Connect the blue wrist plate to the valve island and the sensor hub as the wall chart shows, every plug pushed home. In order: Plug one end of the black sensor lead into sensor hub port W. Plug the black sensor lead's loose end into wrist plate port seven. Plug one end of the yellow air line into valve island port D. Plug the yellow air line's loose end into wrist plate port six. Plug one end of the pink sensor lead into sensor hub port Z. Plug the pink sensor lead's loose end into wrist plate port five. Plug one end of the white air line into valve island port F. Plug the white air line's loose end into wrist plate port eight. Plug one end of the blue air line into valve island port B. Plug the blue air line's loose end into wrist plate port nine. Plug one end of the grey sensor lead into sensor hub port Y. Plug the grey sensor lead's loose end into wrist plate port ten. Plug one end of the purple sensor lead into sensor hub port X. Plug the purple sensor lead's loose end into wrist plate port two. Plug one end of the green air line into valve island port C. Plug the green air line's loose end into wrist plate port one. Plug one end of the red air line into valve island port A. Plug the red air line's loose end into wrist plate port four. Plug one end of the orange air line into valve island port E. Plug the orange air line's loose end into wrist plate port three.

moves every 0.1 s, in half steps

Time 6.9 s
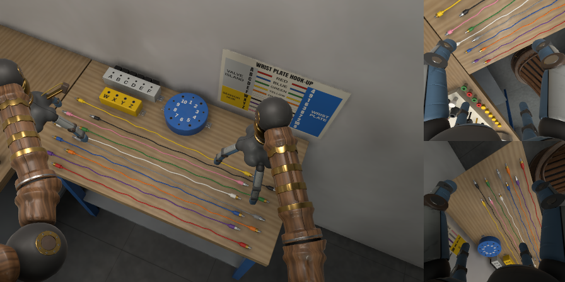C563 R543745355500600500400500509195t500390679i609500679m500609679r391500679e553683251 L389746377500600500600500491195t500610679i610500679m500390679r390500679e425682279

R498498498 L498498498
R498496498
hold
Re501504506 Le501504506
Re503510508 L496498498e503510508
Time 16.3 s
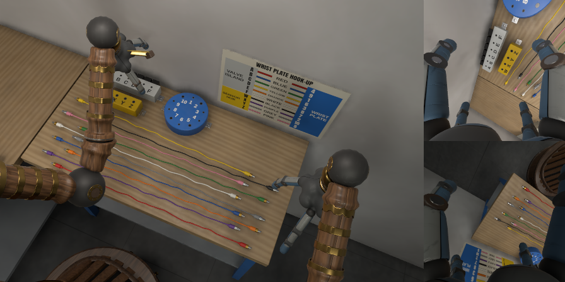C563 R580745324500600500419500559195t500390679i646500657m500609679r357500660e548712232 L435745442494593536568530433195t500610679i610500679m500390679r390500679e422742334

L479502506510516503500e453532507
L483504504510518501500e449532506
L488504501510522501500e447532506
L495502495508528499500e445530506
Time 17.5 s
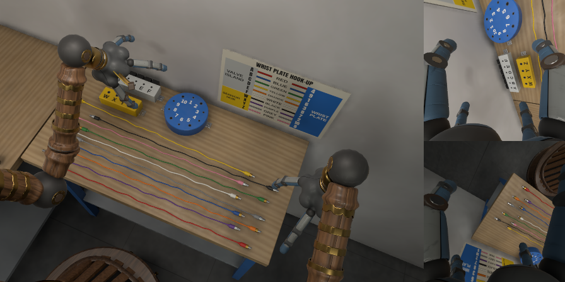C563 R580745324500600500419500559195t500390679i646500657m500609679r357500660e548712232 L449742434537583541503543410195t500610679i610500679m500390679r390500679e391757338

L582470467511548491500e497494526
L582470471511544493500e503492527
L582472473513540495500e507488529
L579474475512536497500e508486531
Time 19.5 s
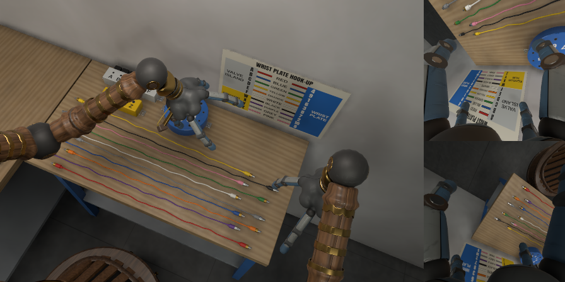C563 R580745324500600500419500559195t500390679i646500657m500609679r357500660e548712231 L509749399554583509417555494195t500610679i610500679m500390679r390500679e384745372

L498532484511530507500e478474546
L499514490514536504500e478466554
L500496496514538500500e476458564
L500480500515536496500e476452566
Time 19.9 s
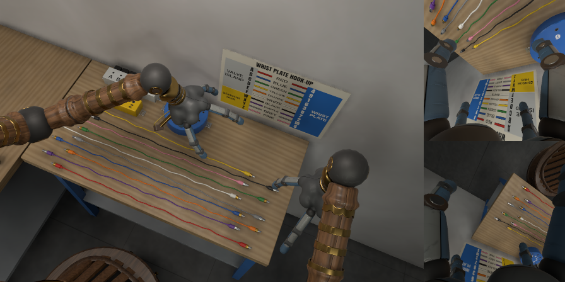C563 R580745324500600500419500559195t500390679i646500657m500609679r357500660e548712231 L510755396552585504416550521195t500610679i610500679m500390679r390500679e378738383

L500470502517536494500e475450561
L498466500517534492500e475448559
L496464500515532492500e475448555
L492466499513532493500e476448552
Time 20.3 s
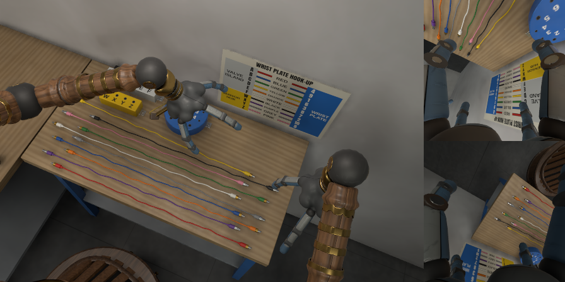C563 R580745324500600500419500559195t500390679i646500657m500609679r357500660e548712231 L510749396557582501429548552195t500610679i610500679m500390679r390500679e372728396

L488470499513530493500e474446549
L484476498513528495500e473446545
L480480496511526495500e473446541
L478484495508524497500e471448537
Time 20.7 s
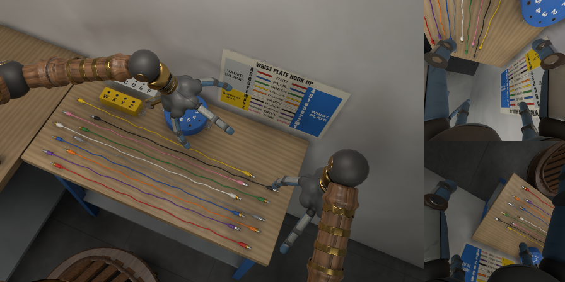C563 R580745324500600500419500559195t500390679i646500657m500609679r357500660e548712231 L507744395559580497445544571195t500610679i610500679m500390679r390500679e365716406

L474490497508522499500e472450533
L470496494508522499500e470450531
L468500494506520499500e470450529
L466504496504516500500e471450527
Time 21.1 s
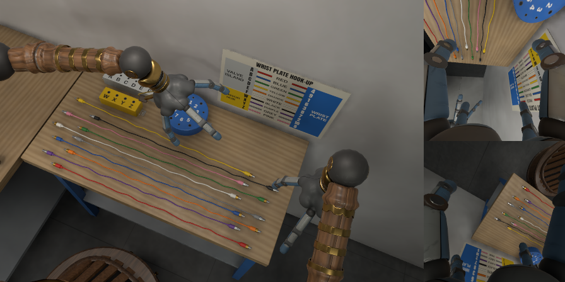C563 R580745324500600500419500559195t500390679i646500657m500609679r357500660e548712231 L502743394559580492457539581195t500610679i610500679m500390679r390500679e358705413

L464506496504516502500e473452523
L462510496504514502500e473454521
L460512497502512502500e474452519
L460514497500512504500e474458515
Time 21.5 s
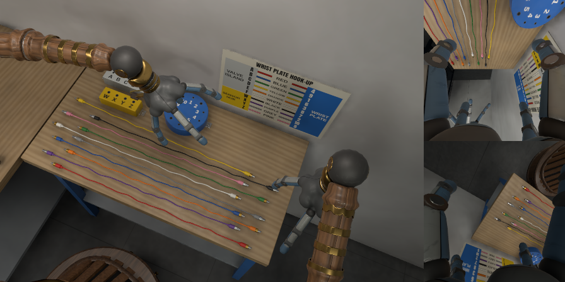C563 R580745324500600500419500559195t500390679i646500657m500609679r357500660e548712231 L494746393557581489466536587195t500610679i610500679m500390679r390500679e350694417

L460514497500510504500e476458513
L458516499500508504500e476456513
L458516499500506504500e477458511
L458516499500506504500e479464508
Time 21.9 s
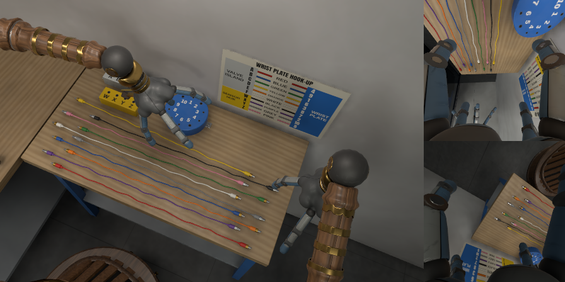C563 R580745324500600500419500559195t500390679i646500657m500609679r357500660e548712231 L486749393554583486470535589195t500610679i610500679m500390679r390500679e344685420

L458516499500506504500e481468506
L460514501500504504500e483466506
L462514502498504504500e485464506
L462514502497504506500e485470504
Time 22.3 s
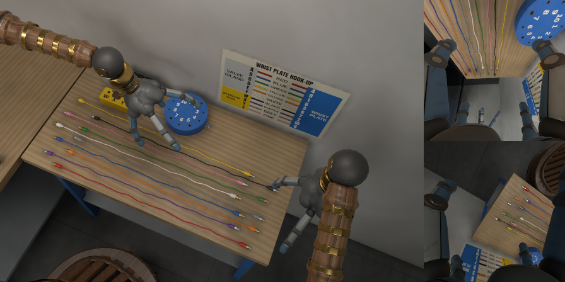C563 R580745324500600500419500559195t500390679i646500657m500609679r357500660e548712231 L476754393551584483472535589195t500610679i610500679m500390679r390500679e338677421

L463512504e488474503
L466510502500502504500e488476503
L468510500498502504500e490476503
L470510500e492480501
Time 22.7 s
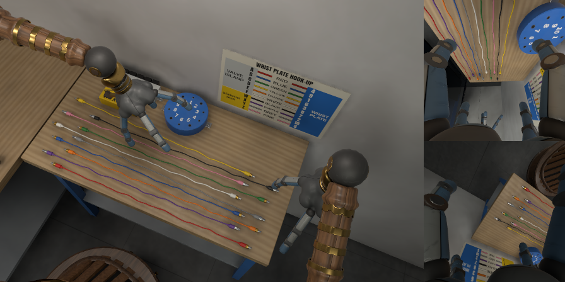C563 R580745324500600500419500559195t500390679i646500657m500609679r357500660e548712231 L469756393548586481473535590195t500610679i610500679m500390679r390500679e334671422

L473508503500500502500e492482501
L476506501500500504500e496484502
L478504501e494484501
L482504500498500502500e494486501
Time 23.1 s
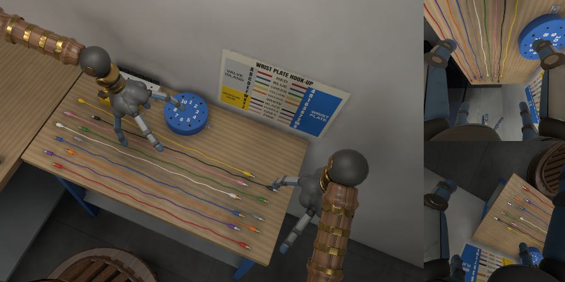C563 R580745324500600500419500559195t500390679i646500657m500609679r357500660e548712231 L464758394547586481472535589195t500610679i610500679m500390679r390500679e332667422

L484504500e500494500
L486502500e500494500
L490502499
L492500499
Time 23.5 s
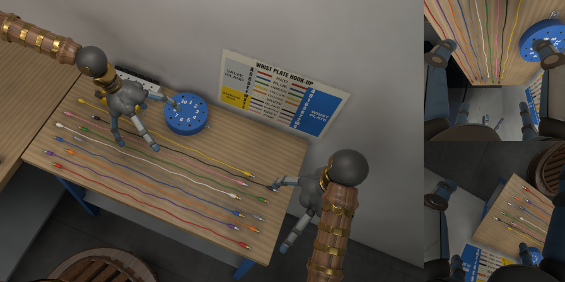C563 R580745324500600500419500559195t500390679i646500657m500609679r357500660e548712231 L461759394546586480472535589195t500610679i610500679m500390679r390500679e330665421

L496500500500500502500
hold
hold
hold
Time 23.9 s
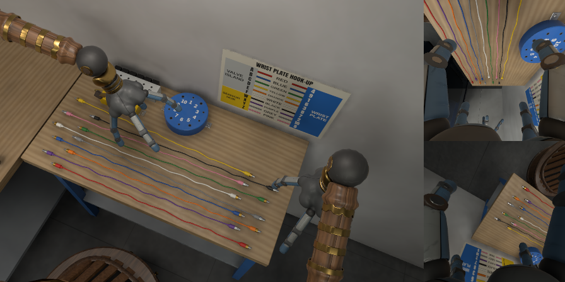C563 R580745324500600500419500559195t500390679i646500657m500609679r357500660e548712231 L461759394546587480471535589195t500610679i610500679m500390679r390500679e331665422

L496498498
Rt500501500r497500497 Li499500500m500501500r501500500
R496502504500504500500t500506500m500494500 Lt500494500i494500500m500506500r506500500
R495510509500510500500t500512500m500489500e505496509 L494498497500500498500t500488500i488500500m500512500r512500500
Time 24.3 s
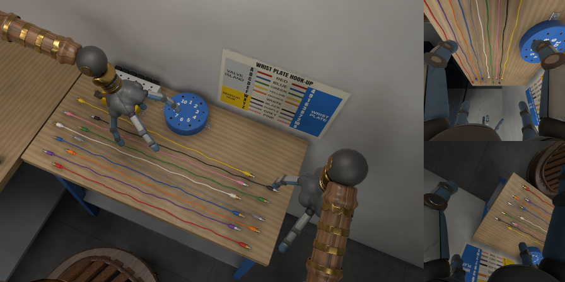C563 R580746325500600500420500561191t500395679i646500657m500605679r358500661e548712232 L461759394546587480471535589191t500605679i605500679m500395679r395500679e330665421

R494518515500518500500t500511500m500489500e509488507 Lt500489500i489500500m500511500r511500500
R492522519500522500500t500509500m500489500e509484507 Lt500492500i489500500m500511500r511500500
R489524521500524500500t500506500m500489500e509484507 Lt500494500i489500500m500511500r511500500
R491526521502524500500t500505500m500489500e511484507 Lt500495500i489500500m500511500r511500500
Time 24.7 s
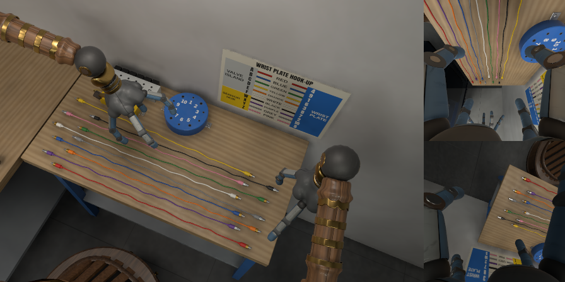C563 R579752329500600499432500574163t500407679i646500657m500590679r358500661e550709233 L461759394546586480472536589164t500593679i590500679m500410679r410500679e329665421

R491526521502524498500t500505500m500489500e511482509 Lt500494500i489500500m500511500r511500500
R491526521500526498500t500507500m500489500e511480511 Lt500493500i489500500m500511500r511500500
R491526521500526500500t500508500m500489500e512480516 Lt500492500i489500500m500511500r511500500
R491524521502524500500t500508500m500489500e506492519 Lt500491500i489500500m500511500r511500500
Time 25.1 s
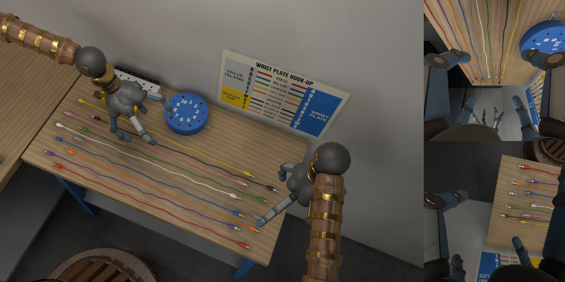C563 R578757333500600499446501584144t500415679i646500657m500578679r358500661e553705234 L461759394546586480472536589144t500586679i578500679m500422679r422500679e330666421

R491524523502524500500t500508500m500489500e497508522 Lt500491500i488500500m500512500r512500500
R491526523502524500500t500508500m500488500 Lt500491500i488500500m500512500r512500500
R489526521500524500500t500508500m500488500 Lt500491500i488500500m500512500r512500500
R489526521500524500500t500508500m500488500 Lt500491500i488500500m500512500r512500500
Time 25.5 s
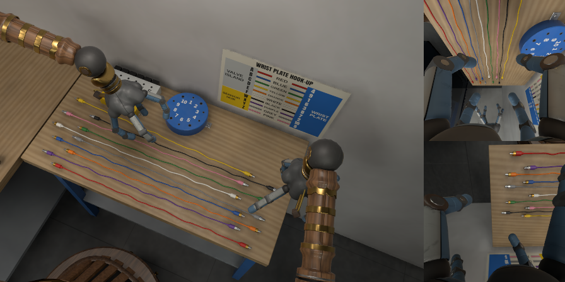C563 R576764339499600499466500594116t500427679i646500657m500562679r358500661e551708239 L461759394546586480472536589114t500572679i562500679m500438679r438500679e330666421

R491526521500524498500t500509500m500487500 Lt500489500i488500500m500512500r512500500
R491526521500524498500t500511500m500487500 Lt500488500i487500500m500513500r513500500
R491526521502524498500t500512500m500487497 Lt500488500i487500500m500513500r513500500
R491526521502526500500t500512500m500487491 Lt500487500i487500500m500513500r513500500
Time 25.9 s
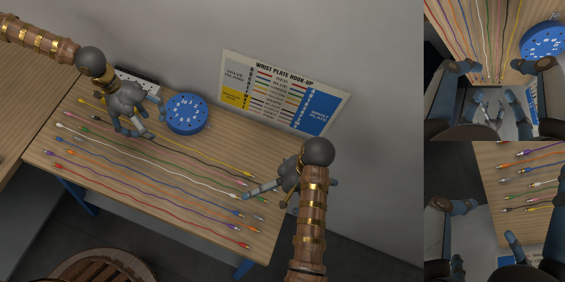C563 R574771345500600500485500599086t500441679i646500657m500546677r358500661e549713243 L461759394546586480472536589084t500557679i546500679m500454679r454500679e330665421

R491526523500526500500t500513499m500489488 Lt500487500i487500500m500513500r513500500
R491526523500524498500t500513498m500489488 Lt500487500i488500500m500512500r512500500
R491526521500524498500t500513493m500489492 Lt500487499i494500499m500506499r506500499
R492526519500524498500t500511490m500489496e491510525 Lt500487499i495500499m500505499r505500499
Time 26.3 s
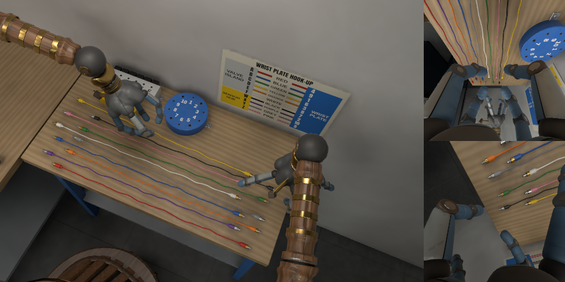C563 R573777350500600499505501600053t500458674i646500657m500531664r358500661e546717249 L461759394546586480472536589054t500540679i534500679m500466679r466500679e330665421

R491526521502524500500t500510488m500491498e491508525 Lt500498499i495500498m500505498r505500498
R491526521502524500500t500512491 Lt500496498i488500496m500512496r512500496
R491528521500526498500t500510495m500495500 Lt500496501i500500501m500500501r500500501
R491532523500524498500t500507498m500496500 Lt500498501i503500502m500497502r497500502
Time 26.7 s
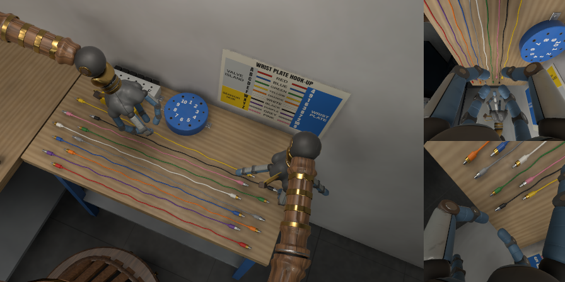C563 R571784355500600500524500597031t500472663i646500657m500523663r358500661e543720254 L461759394546586480472536589042t500534678i528500678m500472678r472500678e329665421

R494542519500522498500t500504499 Lt500498501
R492556517502522500500t500504500 Lt500498500
R495556511502516500500t500504500 Li501500500
R495548505500508498500t500501499i499500501m500498499
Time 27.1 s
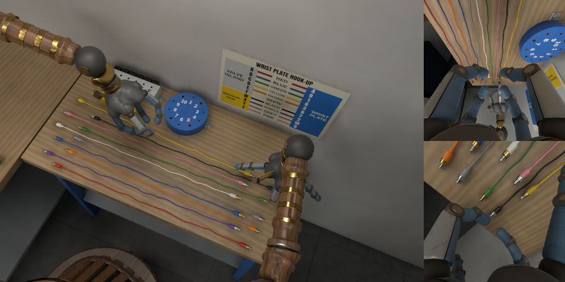C563 R570796359499600499538501593024t500477663i646500657m500521662r358500661e539724259 L461759394546586480472536589043t500532679i531500679m500469679r469500679e330665421

R498534502t500504497i495500504m500493496r499500499e495504509
R498522500t500501499i499500500m500499499r496500497
R498512498t500504498i497500503m500495497r498500498
R498504498502500500500t500507497i494500505m500492495r503500502
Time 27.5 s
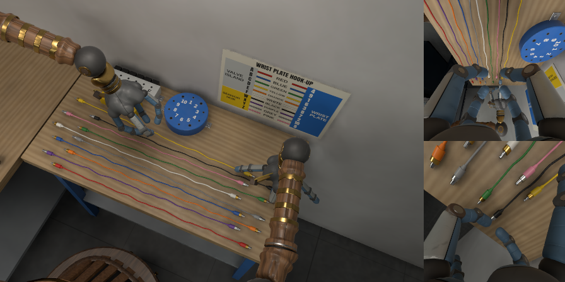C563 R570801359500600500538500592016t500480660i644500660m500516659r357500660e538725260 L461759394546586480472536589043t500532679i532500679m500469679r469500679e329665421

Rt500507496i492500506m500491494r508500506
Rt500497503i504500496m500507504r496500497
hold
Rm500509506
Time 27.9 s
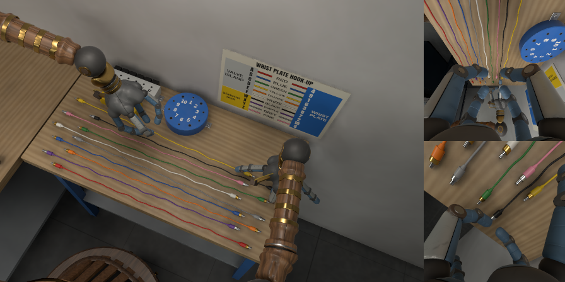C563 R570801359500600500538500592019t500480662i644500659m500519661r355500659e538726259 L461759394546586480472536589043t500532679i532500679m500469679r469500679e329665421

hold
R496496498 L496498496
hold
hold
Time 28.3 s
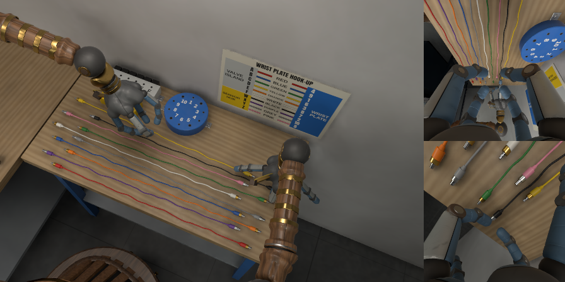C563 R570800359500600500538500592022t500479663i646500657m500520663r355500659e538726259 L460759394546586480472536589043t500532679i532500679m500469679r469500679e329665421

R500502498
R502520498
R504538498
R502540498
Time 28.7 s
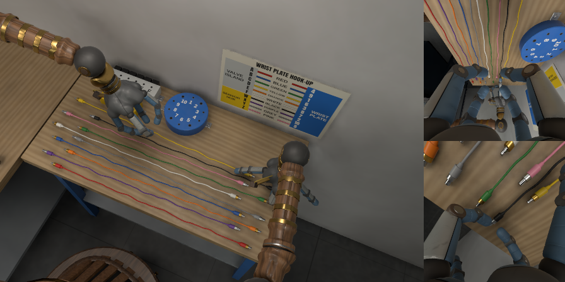C563 R571806359500600500538500592022t500479663i646500657m500520663r355500659e537727260 L460759394546586480472536589043t500532679i532500679m500469679r469500679e329665421

R500532500
R498520498 L498498498
R498510496
hold
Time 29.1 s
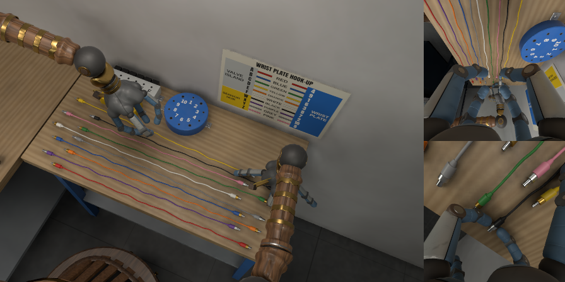C563 R571811359500600500538500592022t500479663i646500657m500520663r355500659e535728261 L460759394546586480472536589043t500532679i532500679m500469679r469500679e329665421

hold
Rt500502500m500498500
Rt500505500m500495500
hold
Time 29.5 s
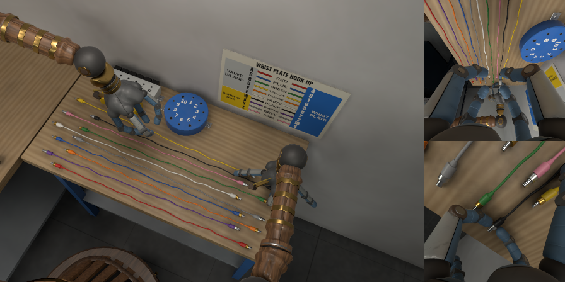C563 R571811359500600500538500592015t500483663i646500657m500517663r355500659e535728261 L460759394546586480472536589043t500532679i532500679m500469679r469500679e329665421

Rt500505500m500495500
Rt500505500m500495500
Rt500499500m500499500
Rt500502497i498500502m500495495r501500500
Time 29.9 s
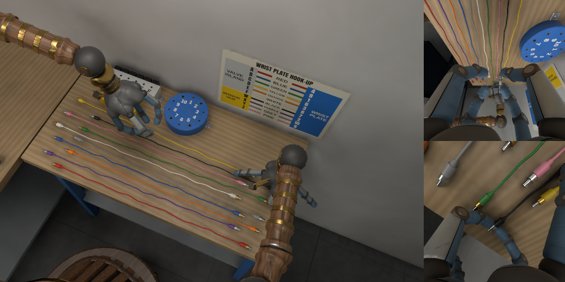C563 R571811359500600500538500592011t500484663i646500657m500515663r355500659e535728261 L460759394546586480472536589043t500532679i532500679m500469679r469500679e329665421

Rt500506494i495500505m500489491r504500503
Rt500509493i492500506m500487490r507500506
Rt500509494i492500506r506500505
Ri492500506r505500504
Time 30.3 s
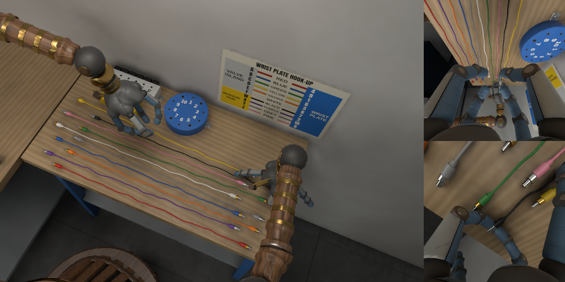C563 R571811359500600500538500592007t500486662i641500661m500513660r365500667e535728261 L460759394546586480472536589043t500532679i532500679m500469679r469500679e329665421

Ri492500506r505500504
Rm500488492
R500498498i492500506r503500502 Lt500503500i503500500m500497500r497500500
R500488498 Lt500508500i508500500m500491500r491500500
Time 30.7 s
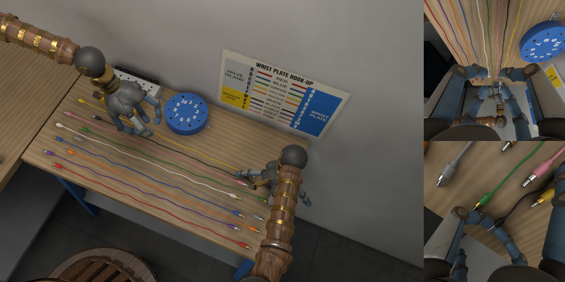C563 R571810359499600500538500592007t500486662i640500662m500512660r371500671e535728261 L460759394546586480472536589045t500532679i532500679m500468679r468500679e329665421

R500474498 Lt500513500i513500500m500486500r486500500
R498458500500500500500i492500505r499500499e514484502 Lt500515500i515500500m500485500r485500500
R494440499502500502500i492500505e518478500 Lt500510500
R492418499503500506500i492500505e520476498
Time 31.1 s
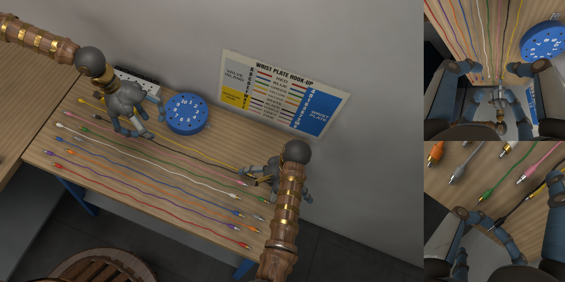C563 R570799359499600501539499592007t500485662i629500670m500512660r375500674e538726259 L460759394546586480472536589078t500549679i548500679m500452679r452500679e329665421

R488402501505500513500t500509493i492500505
R486396500506500517500i491500505 Lm500499500r499500500
R484396502508500521500i491500504
R479398504509500525500e521470509
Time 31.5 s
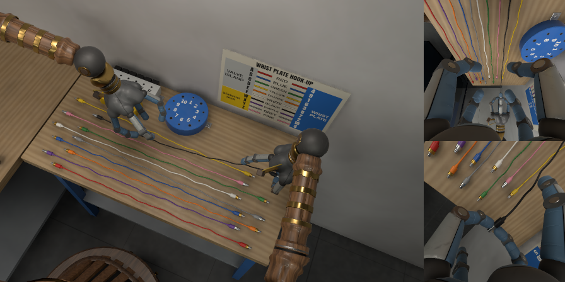C563 R567777360486599507539499592007t500486662i618500676m500512660r376500674e541722257 L460759394546586480472536589080t500550679i549500679m500451679r451500679e329665421

R477398503509500525500e521468509
R479396504509500525500e528460505
R477396503509500525500e541440497
R479396504511500525500e543432491
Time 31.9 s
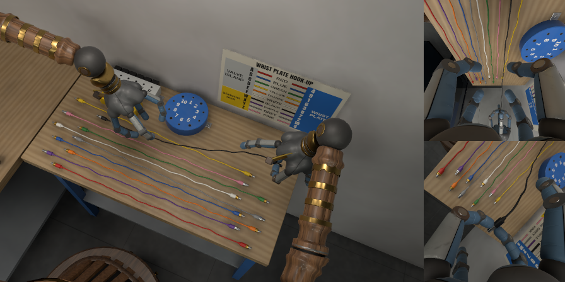C563 R562754361469594514539499592007t500486662i616500676m500512660r376500674e548713255 L460759394546586480472536589080t500550679i549500679m500450679r450500679e329665421

R480396502511498525500e539432491
R478396501513496526500e528448499
R477396503515496526500e522454499
R477398503515494524500e521452496
